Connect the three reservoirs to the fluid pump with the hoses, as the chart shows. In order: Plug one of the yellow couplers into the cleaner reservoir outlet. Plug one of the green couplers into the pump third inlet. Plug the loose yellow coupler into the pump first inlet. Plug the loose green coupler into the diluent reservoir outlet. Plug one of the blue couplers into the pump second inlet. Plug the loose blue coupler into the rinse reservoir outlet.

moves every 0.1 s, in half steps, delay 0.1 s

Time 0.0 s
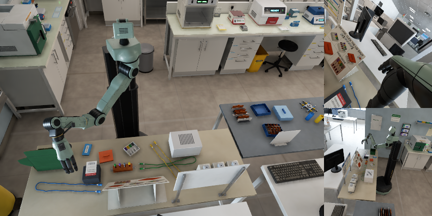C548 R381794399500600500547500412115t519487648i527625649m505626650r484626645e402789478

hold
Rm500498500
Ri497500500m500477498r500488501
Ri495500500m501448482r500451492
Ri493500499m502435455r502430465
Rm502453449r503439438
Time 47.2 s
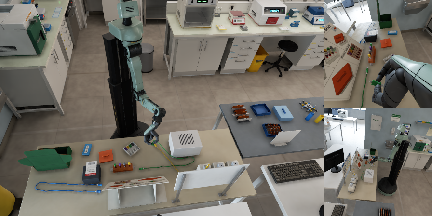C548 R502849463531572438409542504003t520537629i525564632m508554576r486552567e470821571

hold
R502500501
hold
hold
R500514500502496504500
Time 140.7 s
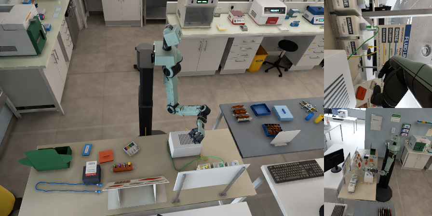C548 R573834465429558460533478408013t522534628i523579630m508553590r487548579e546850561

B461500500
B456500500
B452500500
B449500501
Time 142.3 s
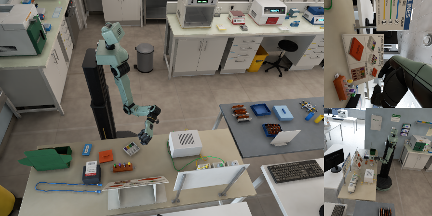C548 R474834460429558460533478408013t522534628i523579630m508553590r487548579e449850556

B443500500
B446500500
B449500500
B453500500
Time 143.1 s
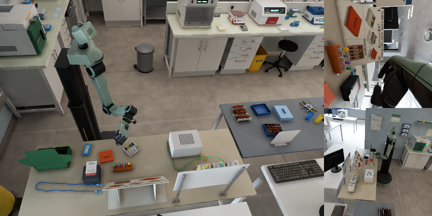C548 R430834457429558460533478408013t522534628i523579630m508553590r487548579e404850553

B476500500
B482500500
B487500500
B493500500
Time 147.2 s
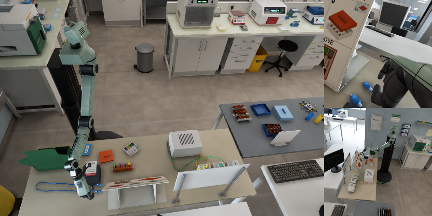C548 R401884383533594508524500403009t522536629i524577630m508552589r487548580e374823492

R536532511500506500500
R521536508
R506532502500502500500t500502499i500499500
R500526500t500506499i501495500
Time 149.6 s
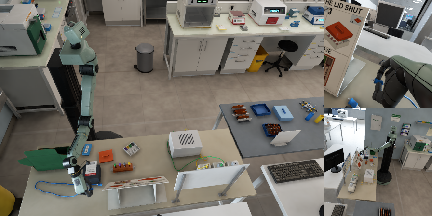C548 R396873382535594506519499402000t521542627i528569630m508553576r487551568e373825494

R440412494500500497500
R445410497500500497500
R450408498500502497500
R451406499498502496500
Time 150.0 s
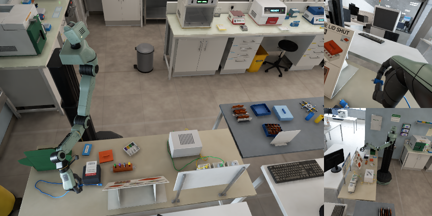C548 R383853381536593504518497402000t521542628i528569631m508554576r487551568e367822491

R454406502t506518491r500501499
R457404501500500497500
R459404502498502496500
R460402504498502496500
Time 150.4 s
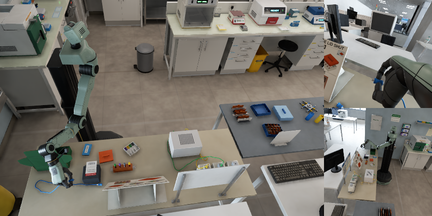C548 R373832382539592501516495401000t521542628i528569631m508554576r487552567e361816488

R462402505499502494500
R465402504
R466402505498500496500
R471400506498502496500
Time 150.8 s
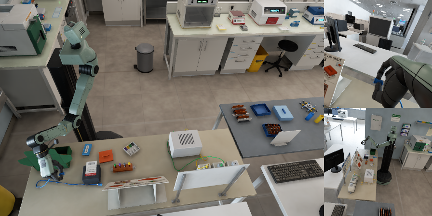C548 R365810383542591499515493401000t521542628i528569631m508554576r487552567e354808483

R473400507498502496500t506517491i500483489
R478398506496502495500
R481398506
R484398508498502496500
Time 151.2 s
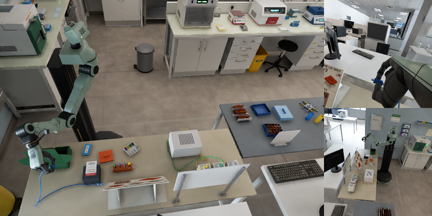C548 R360788384545589496512490401001t522542628i528569630m508554576r487552567e348798478

R490398510496502495500
R495396511496502495500
R497396510495502496500
R502398511495502496500
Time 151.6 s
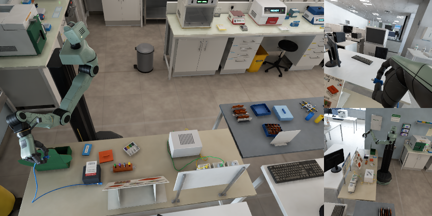C548 R358764386547588493510487401001t522542628i528569630m508554576r487552567e344786474

R506398512496502495500
R511398513496502495500t506518491i500483489
R515398513496502495500
R519398514496502495500
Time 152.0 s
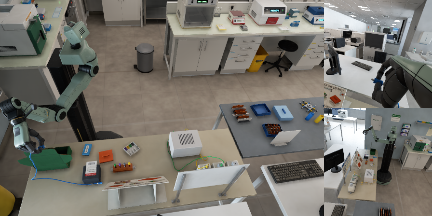C548 R359742388550586489508483402001t523542628i527569630m508554576r487552567e342772470

R519398514496502495500
R518400513495502494500
R516408512494502495500
R515422511495502496500
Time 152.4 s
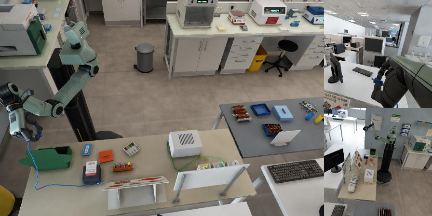C548 R364719391553583486506480402001t524542628i526569630m508554576r487552567e342757467

R513436509
R508454506498502499500
R505470504497502498500
R503486502
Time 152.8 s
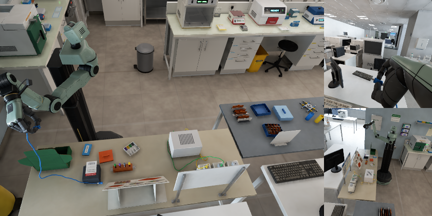C548 R366706393554582483504478403001t524542628i526569630m508554576r487552567e342746467

hold
hold
R500500500
hold
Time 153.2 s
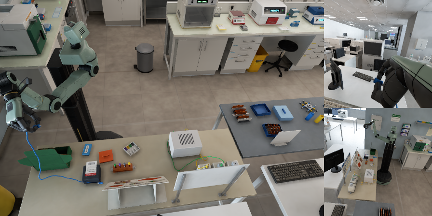C548 R366705393555582483504477403001t524542628i526569630m508554576r487552567e342745467

hold
hold
hold
hold
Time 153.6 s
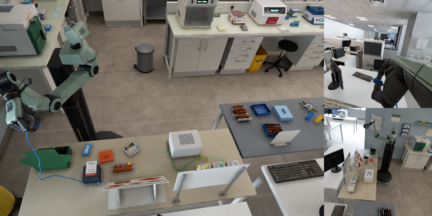C548 R366705393555582483504477403001t524542628i526569630m508554576r487552567e342745467

hold
hold
Rt506518492
hold
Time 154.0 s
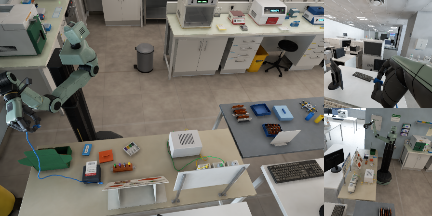C548 R366705393555582483504477403001t524542628i526569630m508554576r487552567e342745467

hold
hold
R500500500502500501500
hold
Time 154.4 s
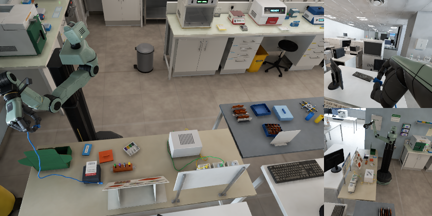C548 R366705393555582483504477403001t526541628i526569630m508554576r487552567e342745467

hold
R500498503
hold
hold
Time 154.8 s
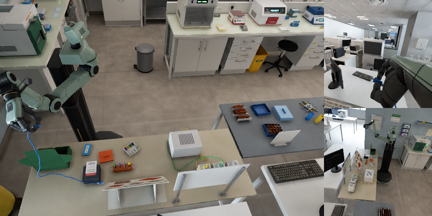C548 R366705393555582483504478403001t526541628i526569630m508554576r487552567e343745467

hold
R500500500
hold
hold
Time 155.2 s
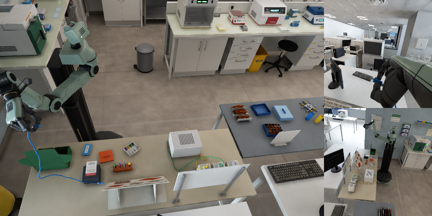C548 R366705393555582483504478403001t526541628i526569630m508554576r487552567e343745467

hold
hold
hold
hold
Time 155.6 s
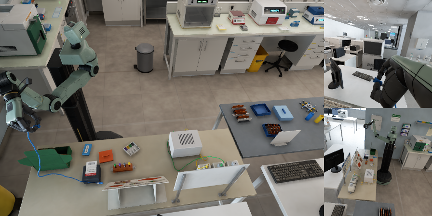C548 R366705393555582483504478403001t526541628i526569630m508554576r487552567e343745467

hold
hold
hold
hold
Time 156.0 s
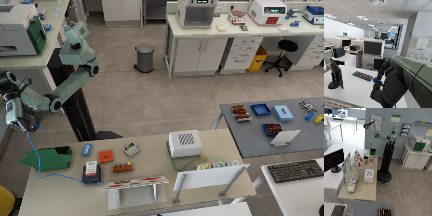C548 R366705393555582483504478403001t526541628i526569630m508554576r487552567e343745467

hold
hold
Rt503518491
hold
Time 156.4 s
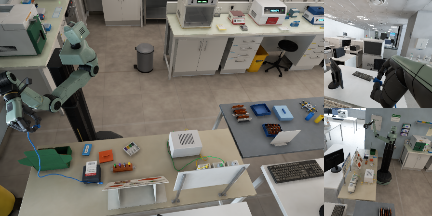C548 R366705393555582483504478403001t526541628i526569630m508554576r487552567e343745467

hold
hold
hold
hold
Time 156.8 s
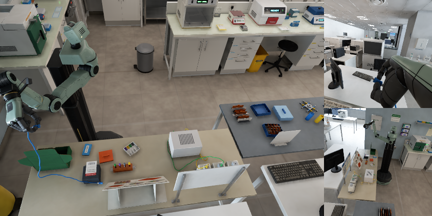C548 R366705393555582483504478403001t526541628i526569630m508554576r487552567e343745467

hold
hold
hold
hold
hold
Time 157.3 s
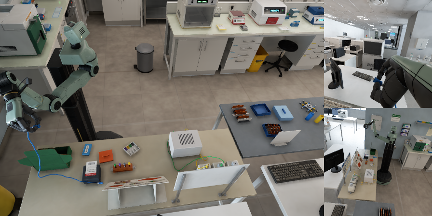C548 R366705393555582483504478403001t526541628i526569630m508554576r487552567e343745467

hold
hold
hold
hold
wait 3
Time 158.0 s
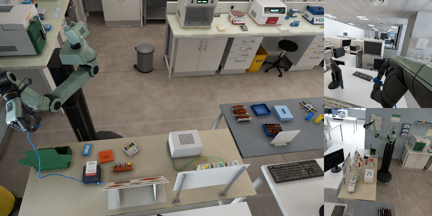C548 R366705393555582483504478403001t526541628i526569630m508554576r487552567e343745467

hold
hold
hold
hold
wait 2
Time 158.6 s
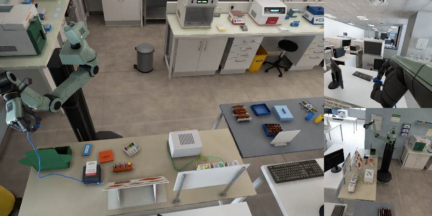C548 R366705393555582483504478403001t526541628i526569630m508554576r487552567e343745467

hold
B501500501
B506500503
B513500507
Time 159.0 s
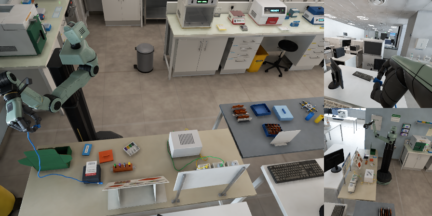C548 R367705393555582483504478403001t526541628i526569630m508554576r487552567e343745467

B520500510
Rt502518491 B527500514
B533501517
B539501521
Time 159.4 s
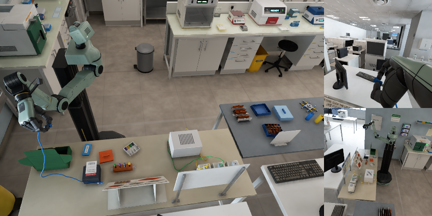C548 R382705394555582485508478403001t525541628i526569630m508554576r487552567e354745467

B544501521
B549501523
R505498504 B553501527
B556501529
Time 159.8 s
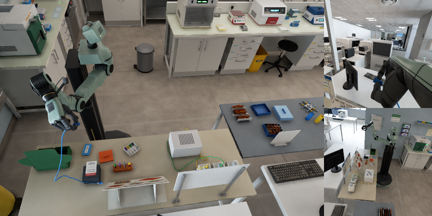C548 R415705398556582489515478404001t525542628i526569630m508554576r487552567e380745469

B559502530
B561502531
B562502531
B563502531
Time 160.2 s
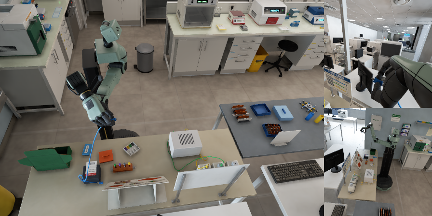C548 R457705407557582495524478405001t525542628i526569630m508554576r487552567e414745474

B563502531
B561502530
B559502530
B557502528
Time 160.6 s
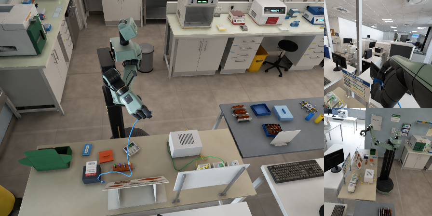C548 R500705421557582500533478408001t525542628i526569630m508554576r487552567e450745483

B554501526
B549501524
B544501523
B539501520
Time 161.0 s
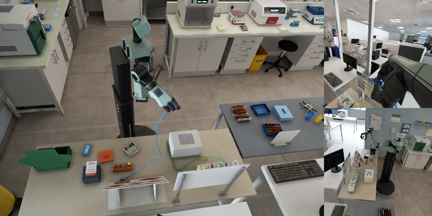C548 R534705436557582505540478411001t525542628i526569630m508554576r487552567e480745494

B534501517
R494500498 B528501514
B521500510
B514500506
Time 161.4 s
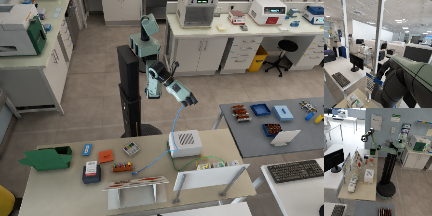C548 R554705446556582508545478413001t525542628i526569630m508554576r487552567e499745502

B508500504
B504500500
B508500493
B516500483
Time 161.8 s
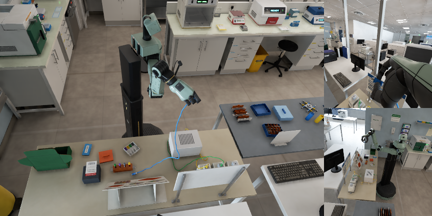C548 R557705447557582508545478414001t525542628i526569630m508554576r487552567e504745505

B525500473
R508498506 B533499464
B541499455
R498500499 B547498450
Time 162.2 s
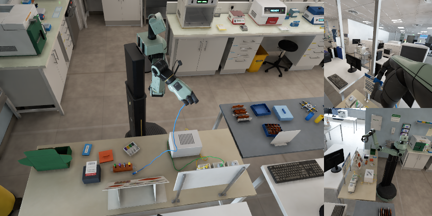C548 R554705447557582503537478410001t525542628i526569630m508554576r487552567e506745508

B551497444
B556497440
B559497439
B560496437
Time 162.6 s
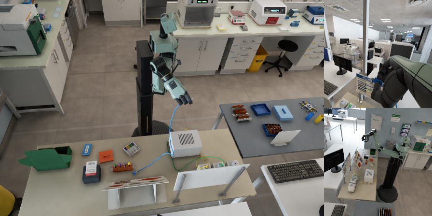C548 R548705445557582493521478405001t525542628i526569630m508554576r487552567e511744513

B560496436
B559496439
R497500498 B557497442
B553497446
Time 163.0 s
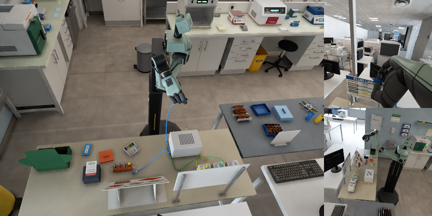C548 R542705445554582482502478403001t525542628i526569630m508554576r487552567e519744519

B548497450
B542498456
R497500500 B535498465
B527499472
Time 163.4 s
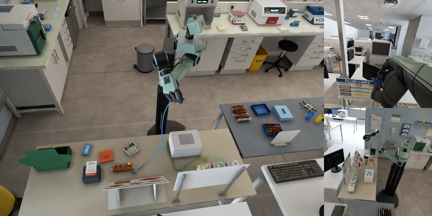C548 R537705446551582474487477403001t525542628i526569630m508554576r487552567e526744523

B519499481
B511499490
R499498502
hold
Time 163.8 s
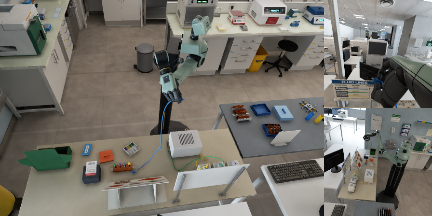C548 R536705446550582472482478404001t525542628i526569630m508554576r487552567e529745523

hold
hold
hold
R502500501
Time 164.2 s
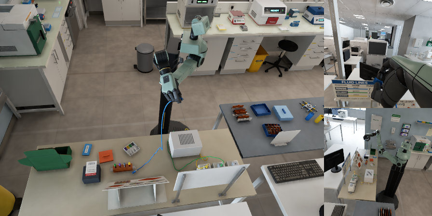C548 R536705446550582472482478404001t525542628i526569630m508554576r487552567e529744523

hold
hold
hold
hold
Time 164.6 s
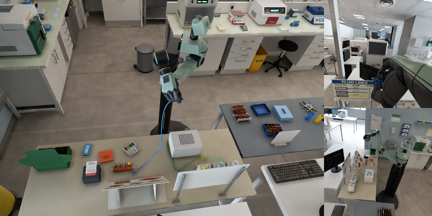C548 R536705446550582472482478404001t525542628i526569630m508554576r487552567e529745523

R520502500496504499500 B500500500
R542504500491510496500
R567508499486514495500
R584510499482516494500
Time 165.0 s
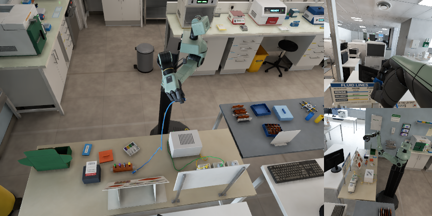C548 R542706445549579465477473407001t525542628i526569630m508554576r487552567e531749522

R597512499479518495500
R603514498476520495500
R606516500476520495500
R608524504480522498500
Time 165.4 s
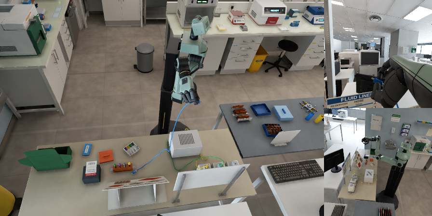C548 R563708444546570444462459417001t525542628i526569630m508554576r487552567e547766516

R611530506482522502500
R606538510486524502500
R598546514492524504500
R590552518496524505500
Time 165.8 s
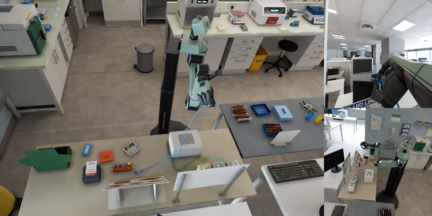C548 R586715445534561429448449431001t525542628i526569630m508554576r487552567e575782513

R584558524501526506500
R577568531506528505500
R574578534512530504500
R568588539515530503500
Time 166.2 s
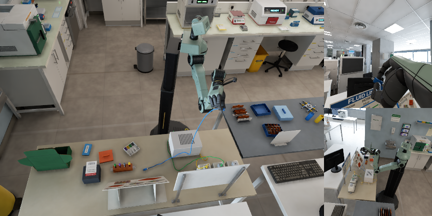C548 R603729450518563424437448442001t524542628i526569630m508554576r487552567e603796520

R562598547515528503500
R553608553513526502500
R541612556510522503500
R528610560506518502500
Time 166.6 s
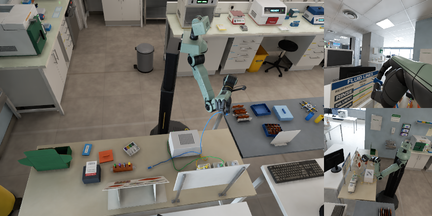C548 R615752462503569428426452452001t524542628i526569630m508554576r487552567e622810536

R517610562503514502500
R508608560500510503500
R499602559498506503500
R495596558498504503500
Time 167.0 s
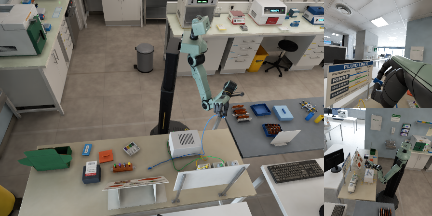C548 R618775475496569427423451459001t524542628i526569630m508554576r487552567e622829558

R491594557496504502500
R486594557497504500500
R479598559500506500500
R474602560503508500500
